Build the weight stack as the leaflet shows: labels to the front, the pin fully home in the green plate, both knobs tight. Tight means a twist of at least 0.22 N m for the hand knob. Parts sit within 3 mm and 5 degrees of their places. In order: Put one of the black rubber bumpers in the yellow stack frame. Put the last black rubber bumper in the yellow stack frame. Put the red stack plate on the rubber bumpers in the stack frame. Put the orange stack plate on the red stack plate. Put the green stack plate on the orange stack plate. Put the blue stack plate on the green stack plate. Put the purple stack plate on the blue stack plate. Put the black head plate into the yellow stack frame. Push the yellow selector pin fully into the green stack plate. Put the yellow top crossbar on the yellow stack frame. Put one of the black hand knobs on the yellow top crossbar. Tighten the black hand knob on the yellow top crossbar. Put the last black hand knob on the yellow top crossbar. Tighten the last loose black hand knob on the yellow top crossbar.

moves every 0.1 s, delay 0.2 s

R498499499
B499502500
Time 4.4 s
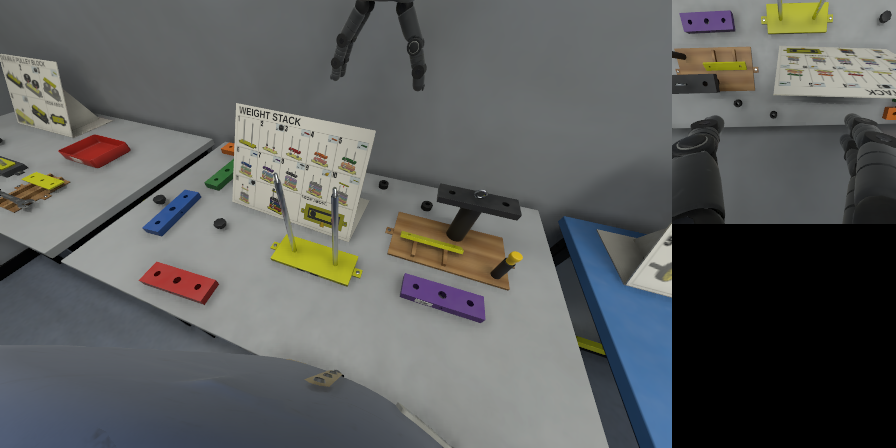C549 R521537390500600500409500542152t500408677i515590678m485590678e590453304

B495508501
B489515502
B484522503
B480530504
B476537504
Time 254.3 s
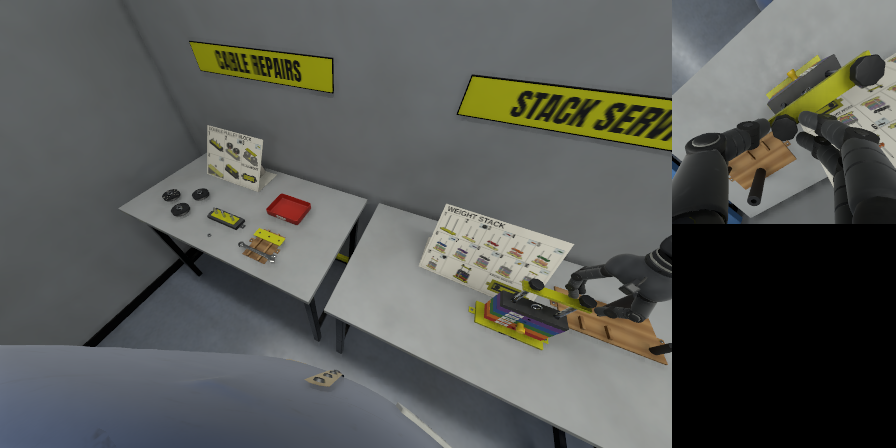C549 R673649314499600500450499587035t500470677i515528678m485528678e693537212

R499498500500454499500m500501500e500498502
R499498500500453499500
R498498501500453500500e500498501
R498499501500453500500
R498498501500453500500e500497501
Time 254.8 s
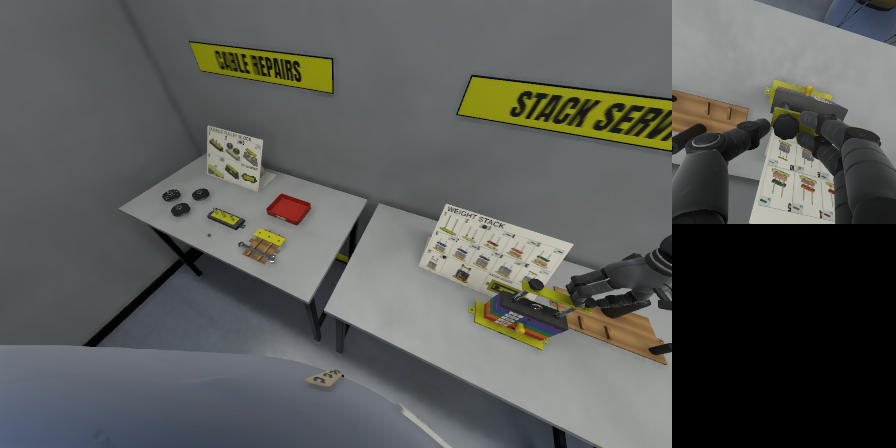C549 R673649315500600500401500515036t500470677i515529678m485529678e693535212

R498498500500453500500
R498498500501453500500e499497501
R497499500501454500500
R497498500500453500500
R498498499500453500500e500498501
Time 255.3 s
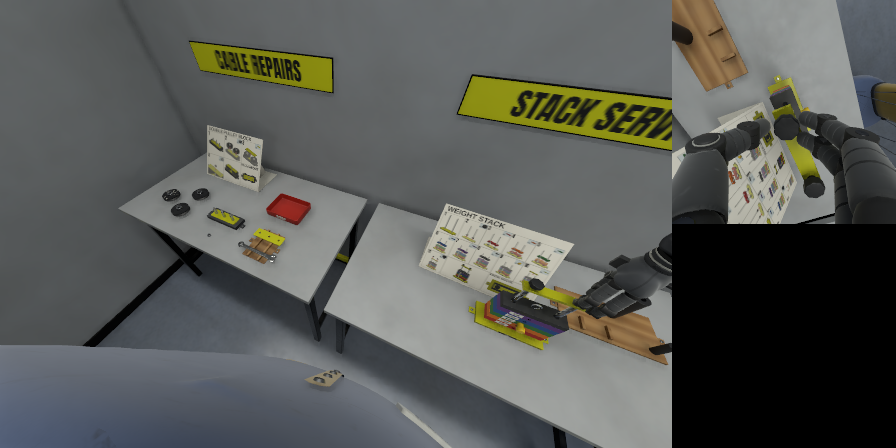C549 R673648315500600500428500431036t500470677i515529678m485529678e693532213

R498498500501454500500
R497499500501453500500e499496501
R497499499500453500500
R498497499500454500500
R498498499500456500500
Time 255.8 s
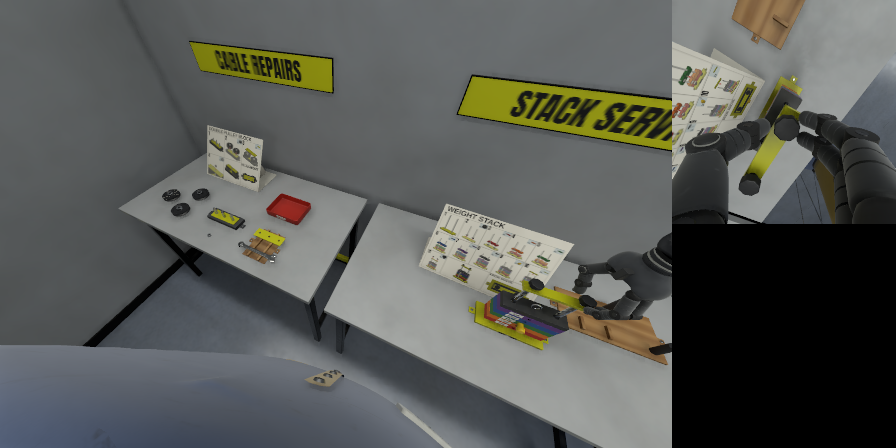C549 R672648315500600500511500401036t500470677i515529678m485529678e692530214

R498498499501457500500
R497498499501457500500
R498498499500456500500
R498498499500454500500e500497500
R498499499500453500500
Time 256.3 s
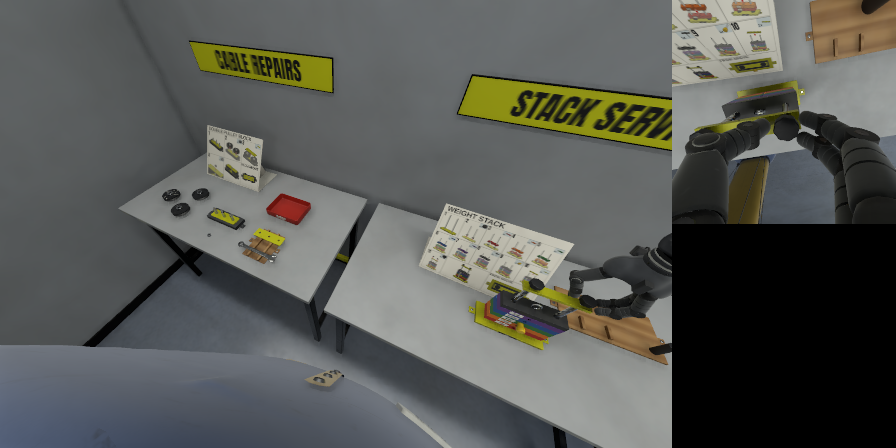C549 R672648315500600501583501444036t500470677i515529678m485529678e692529214

R498498499500453500500
R499499498500468500500
R499498499501488500500e500500497
R498498499500498500500
R498498499500500500500
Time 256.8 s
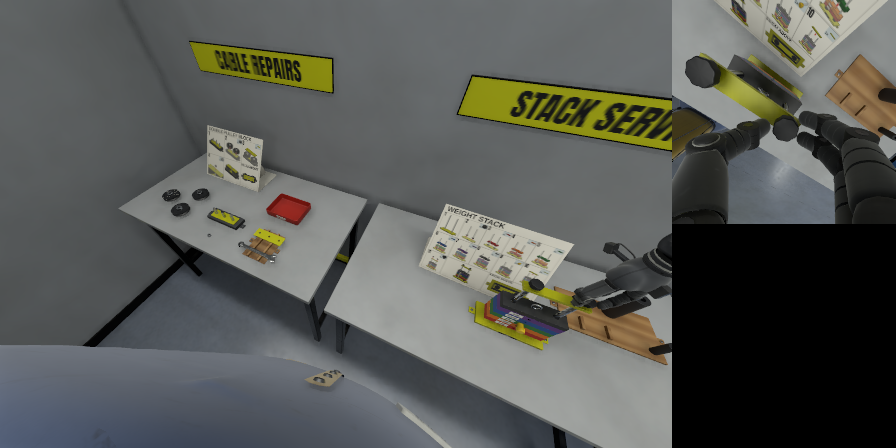C549 R672649314500600500599500514036t500470677i515529678m485529678e692529214

hold
Rt500501500i500498500m500499500
R498498500500502500500t500510500i500490500m500491500
R498498500500504500500t500512500i500488500m500489500
R498498499500509500500t500510500i500489500m500489500
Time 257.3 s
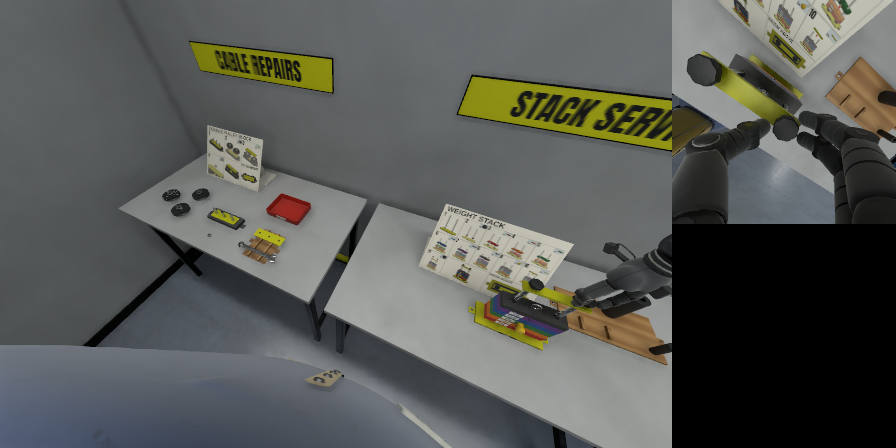C549 R672648314499600501599501514034t500471677i515528678m485528678e692528214

R498499499500515500500t500502499i500499499m500499499
R498500500500526500500t500510496i500493497m500493497
R498499500499539499500t500517492i500487494m500487494e500501503
R498499500499545499500t500520491i500484494m500484494
R498499500500547500500
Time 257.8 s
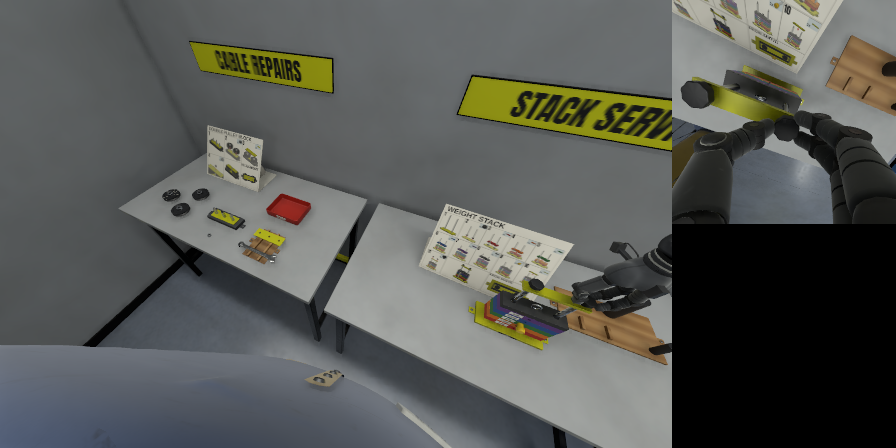C549 R672648315499600501598501481023t500477677i515522678m485524678e692529213

R499498500500547500500t500520492i500483494m500483495e501505499
R499498499500547500500
R498498499500547500500
R498498499500547500500e500504500
R498498499500547500500
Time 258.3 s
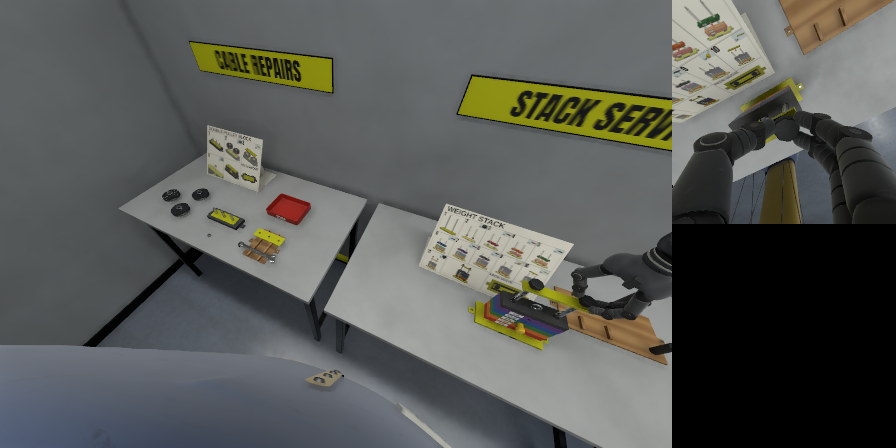C549 R672648315500600500545501411022t500478676i515521678m485523678e692531214

R498498499500547500500
R498498499500546500500e500505501
R497498500500546500500
R497498500500547500500
R497498499500547500500e501505498
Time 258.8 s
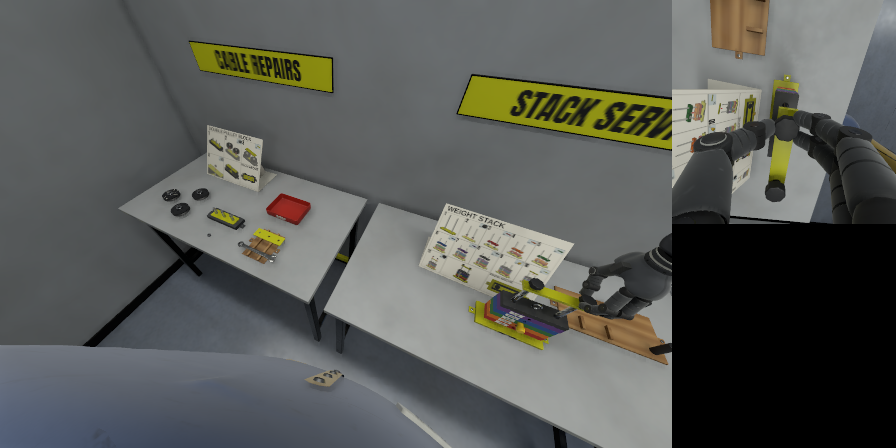C549 R673648315500600500457500410021t500478676i515521678m485523678e693532213

R497498500500547500500
R497498500500547500500e500503500
R497498500500547500500
R497498500500547500500
R497498500500546500500e500503500
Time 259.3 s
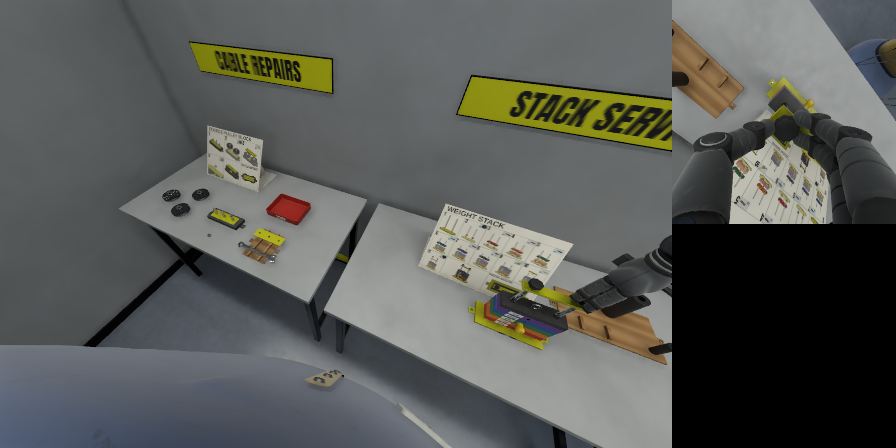C549 R673648315500600501402500479021t500478676i515521678m485523678e693534213

R497498501500546500500
R497498501500547500500
R497498501500547500500e500503500
R497498501500547500500
R497498501500547500500
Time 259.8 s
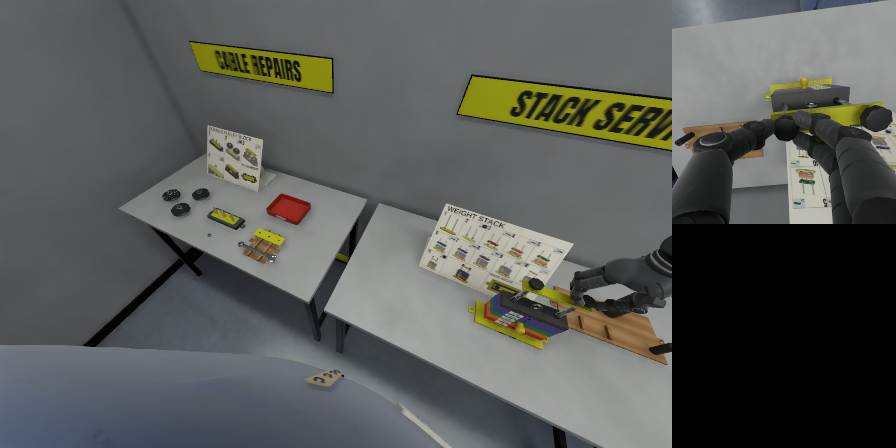C549 R673648314500600500424500564021t500478677i515521678m485522678e693537212

R498498501500547500500e501505498
R498498501500547500500
R498498501500547500500e500502500
R498498501500547500500
R498498501500547500500
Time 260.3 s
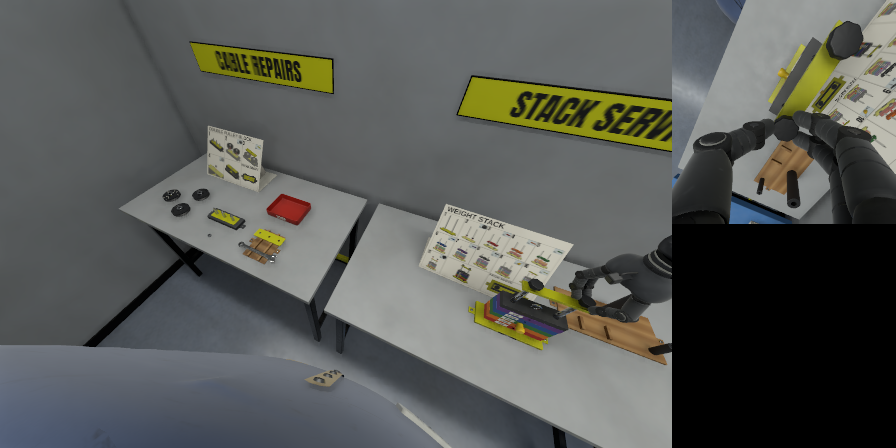C549 R672649314500600500504500600021t500477677i515521678m485522678e694539212

R498498501500546500500e500502499
R498498500500533500500
R498498500500516499500
R498498500500509499500
R498498500500507500500
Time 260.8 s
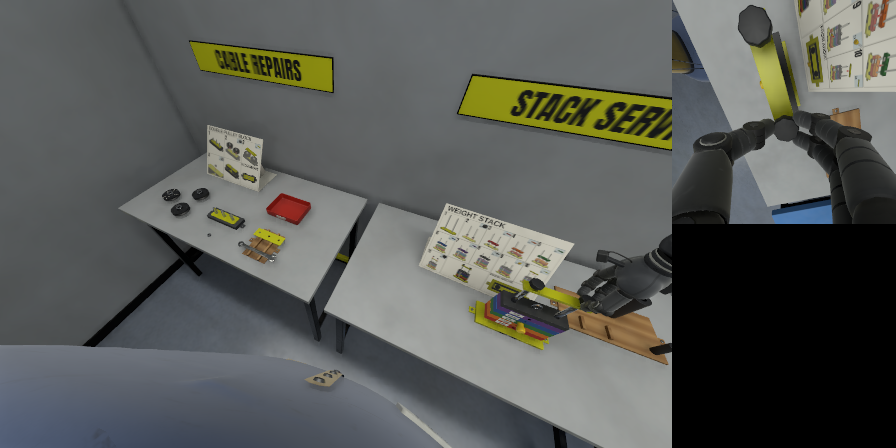C549 R672648314499600500572500570021t500478677i515521678m485522678e694538212

R498498500501507500500
R499498500501507500500
R499498500500507500500
R498498500500507500500
R498498500500507500500
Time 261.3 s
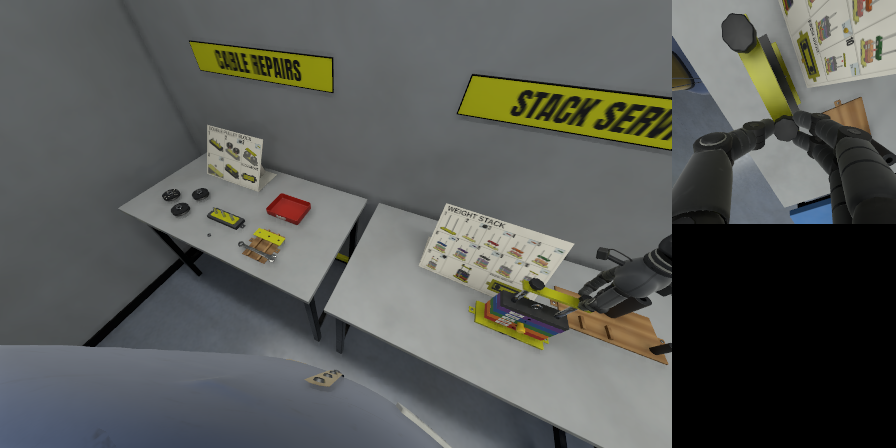C549 R672648314500600501581500559021t500477677i515521678m485522678e694539211

R498498499500507500500
R498498499500507500500
R498498500500507500500
R498498500500506500500
R498499500500504500500e501516499
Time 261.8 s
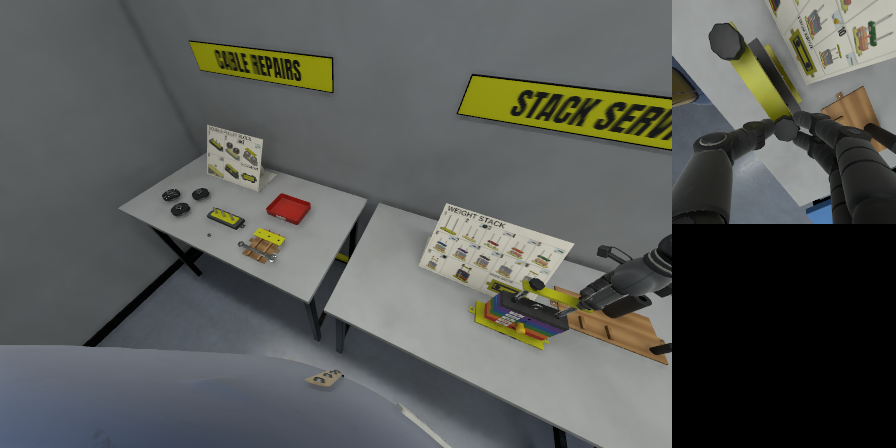C549 R672648314500600500588500547021t500478677i515521678m485523678e694540211

R499499500500503501500e502527495
Re501520496
R499499499i500485495m500484494
hold
hold
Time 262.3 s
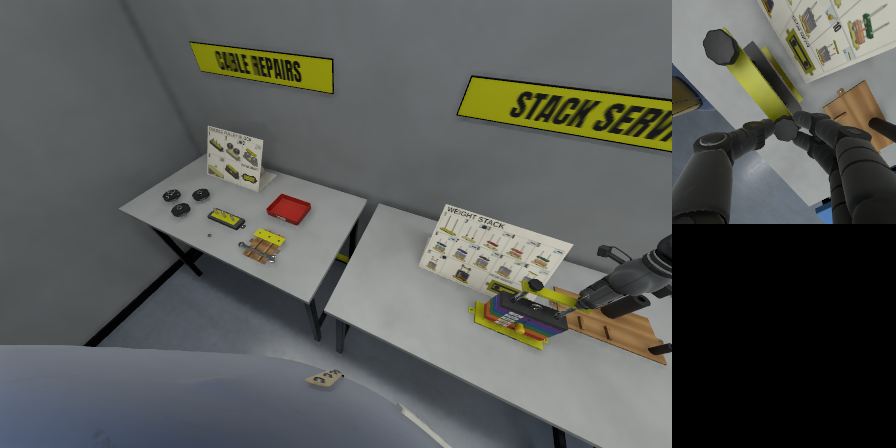C549 R672649314499600500591501542021t500477677i515521678m485522678e694548211

R499498500500498500500t500513495i500491497m500490497
R499498499500494500500t500502500i500498500m500498500e500496499
R499499499501483500500t500499500i500501500m500501500e499486499
R499499499501473500500t500498500i500503500m500503500e498476502
R499499499500468500500t500497500i500504500m500504500e499479501
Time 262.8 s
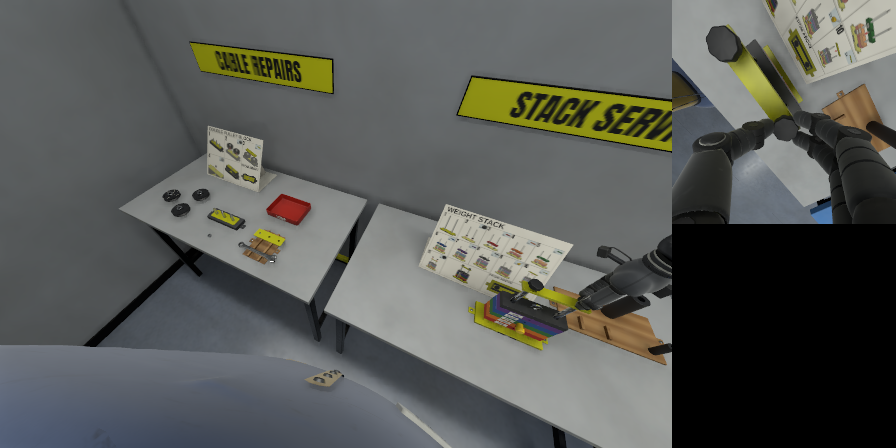C549 R672649314499600500587501549023t500476677i515521678m485523678e694547211

R499498499500466500500t500495500i500506500m500506500
R499498499500466500500t500495499m500504500
R500498499501462500500t500497500m500502500e500499498
R500498499501458500500t500499500
R499498499501456499500
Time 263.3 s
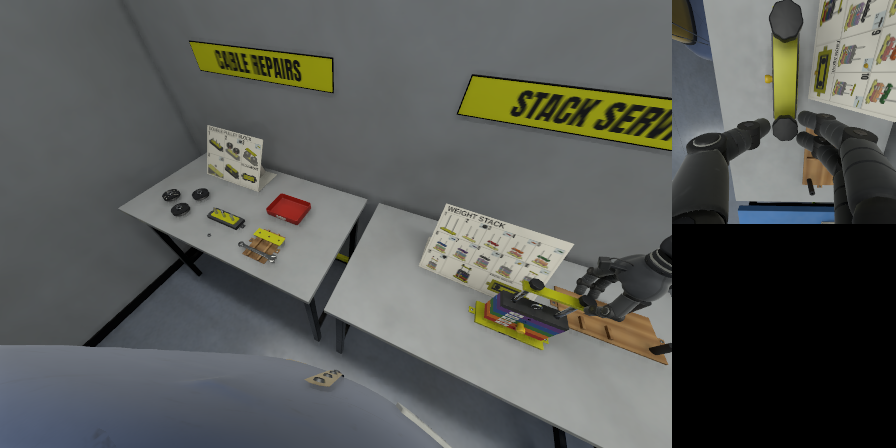C549 R672649314499600500541500591036t500470677i515528678m485529678e694538211

R499499499500455499500e500497500
R499498500500455500500
R499498500500455500500
R499498500500455500500e500498501
R499498500501455500500
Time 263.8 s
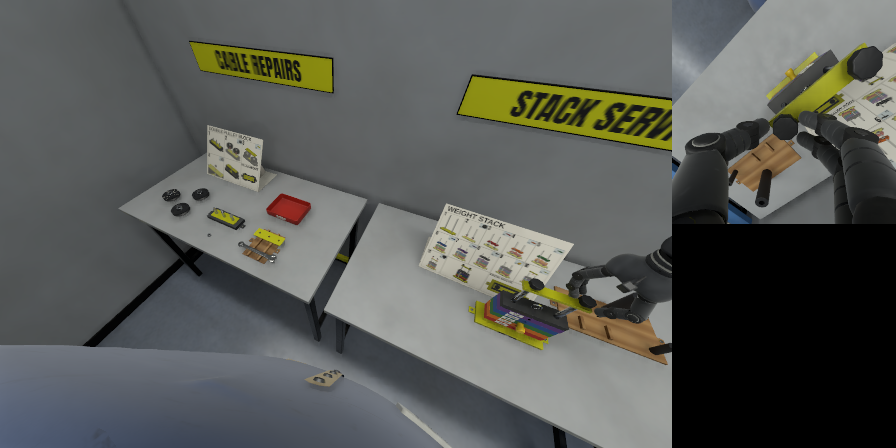C549 R673649314499600500457499590037t500469677i515529678m485529678e693537211

R499498501501454500500e500498500
R499499500500453500500
R498499501500453500500e500497502
R498499501501453500500
R498498501501453499500e500498500
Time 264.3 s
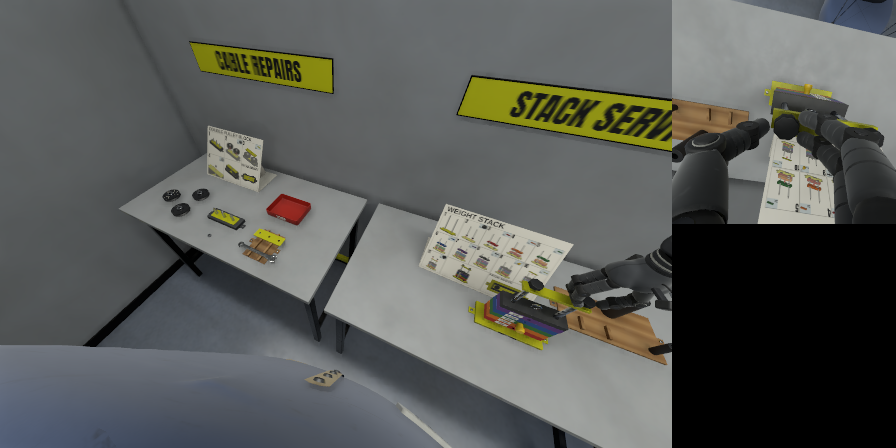C549 R673649314499600500403499523037t500469677i515529678m485529678e693536212

R498498500501453499500
R498498500500453500500e500496501
R498498500500453500500
R497498501501453500500
R497498500501454500500e499497501
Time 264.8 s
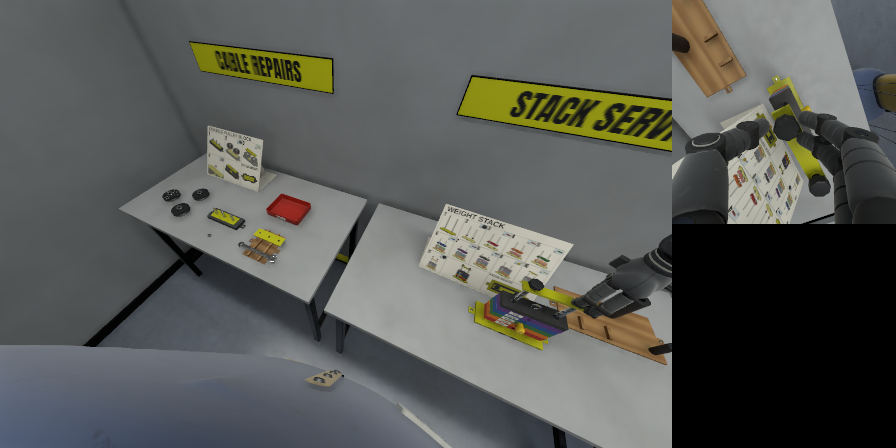C549 R673649315499600500423500436037t500469677i515529678m485529678e693533213

R498498499500453500500
R498498499500453500500
R497499499501453500500e500498499
R497498500501454500500
R498498500501455500500
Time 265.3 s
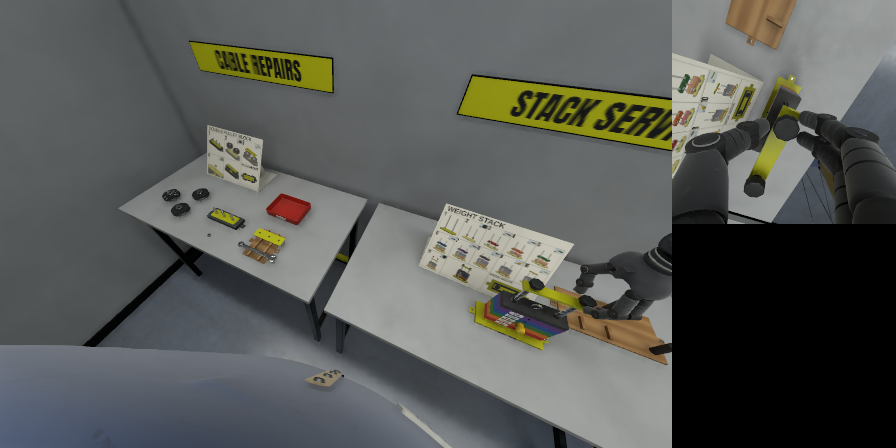C549 R673649315499600500503500400037t500469677i515529678m485529678e693531214

R498499499501457500500
R498498498500458500500
R498498498500456500500
R498499499501454500500
R498499499501453500500e499496500
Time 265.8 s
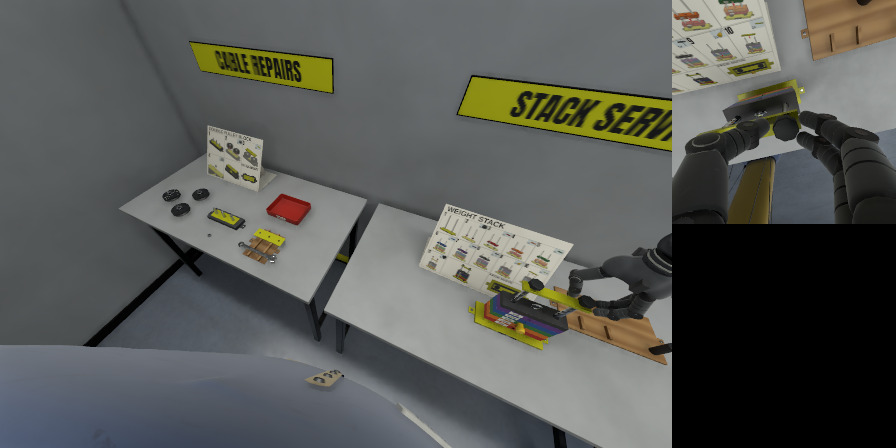C549 R672649315499600500578501437037t500469677i515529678m485529678e693530214

R498498498501453500500
R498497499501461500500
R498498499500479499500
hold
R499499500500500500500
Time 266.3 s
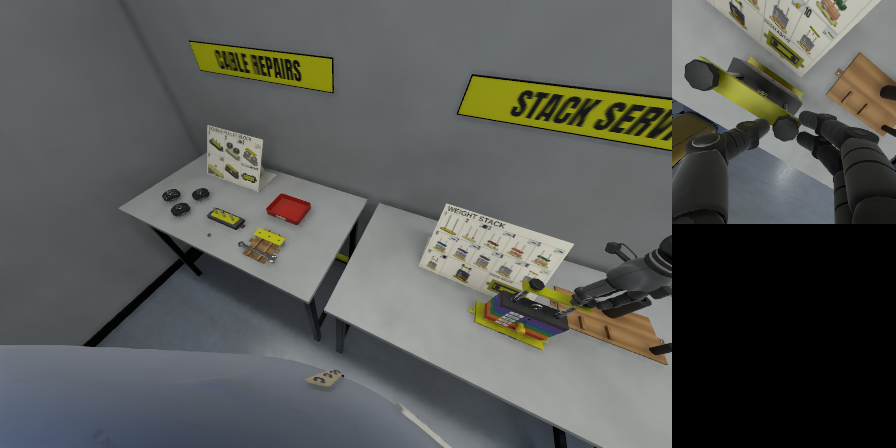C549 R672648315499600501599501513037t500469677i515529678m485529678e692529213

hold
R498498499
hold
hold
R498498499
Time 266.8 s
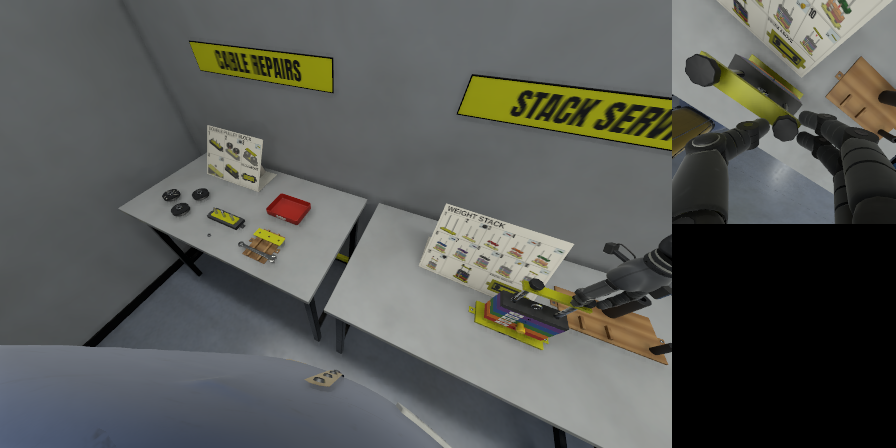C549 R672649314499600501599501515037t500469677i515529678m485529678e692528213

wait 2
R498498500500502500500t500504500i500497500m500497500
R498498500500505500500t500512500i500488500m500489500
R498498500500511500500t500513500i500487500m500488500
R498498500500518500500t500503499i500497499m500498499
R498499500500530500500t500508496i500494497m500494497e500502501
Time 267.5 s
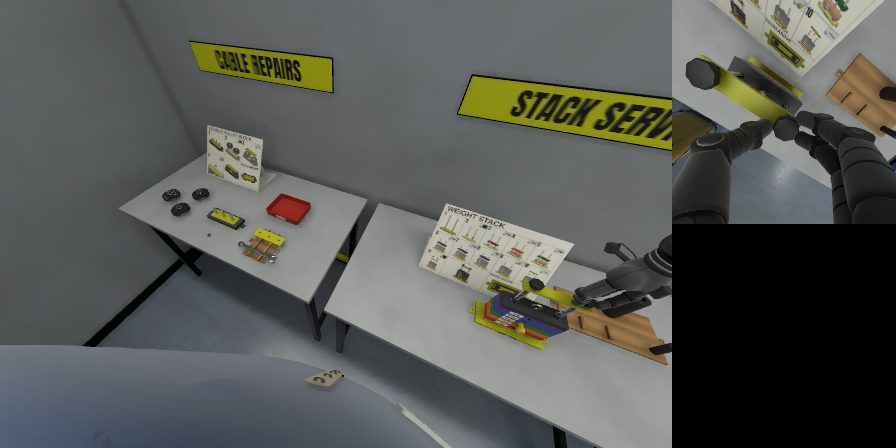C549 R672648314499600501600501508025t500476677i515523679m485524679e692529213

R498499500499541500500t500515492i500489494m500488494
R498498500499546500500t500519491i500486494m500485494
R498498500500547500500t500518492e501506498
R498497500500547500500t500519493i500484495m500484495
R498497500500547500500e500504501
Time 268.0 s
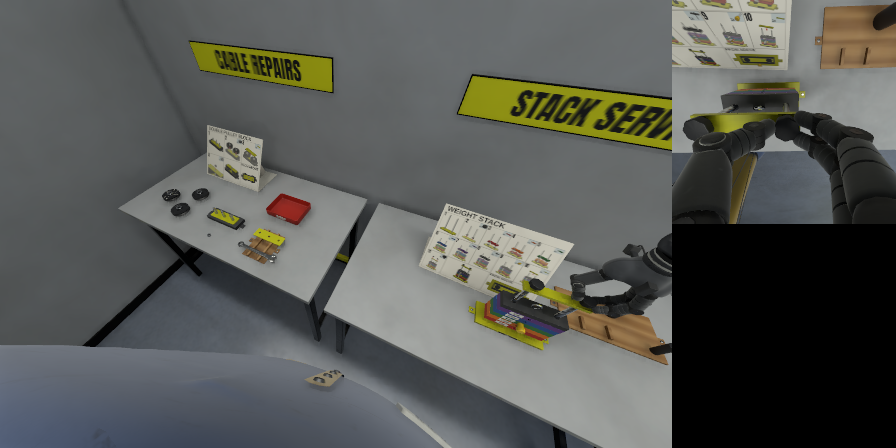C549 R672649315499600500582501442022t500478676i515522678m485523677e692530213

R498497499499547500500
R498497499499547500500
R498498499500547500500e500504500
R498498499500547500500
R498498499500547500500
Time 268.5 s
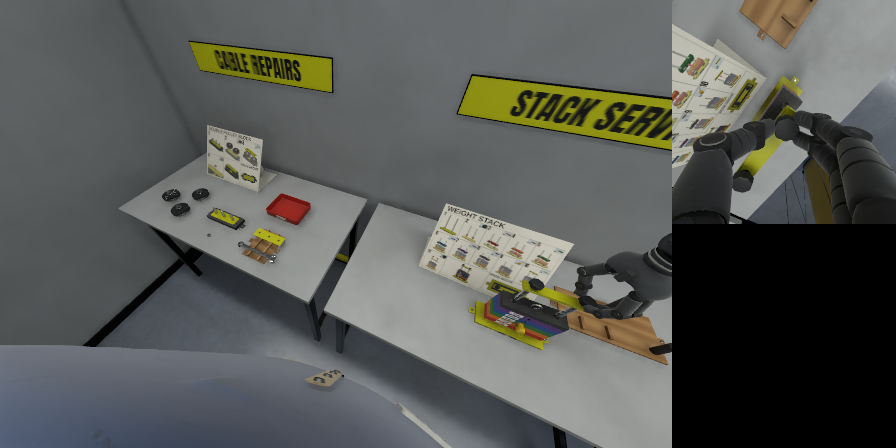C549 R672649315499600500504500400021t500478676i515522678m485522678e692532213

R498498499499546500500
R497498499499546500500e500502502
R497498499499547500500
R497498499500547500500
R497498499500547500500e500504499
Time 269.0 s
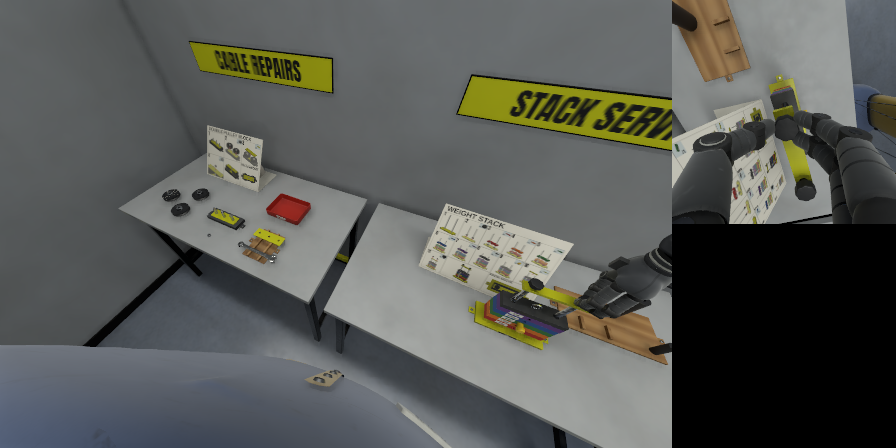C549 R673649315499600501424500435021t500478676i515522678m485522678e693534213

R497498499499547500500
R497498500499547500500
R497498500500547500500e501505497
R497498500500546500500
R497498500500547500500
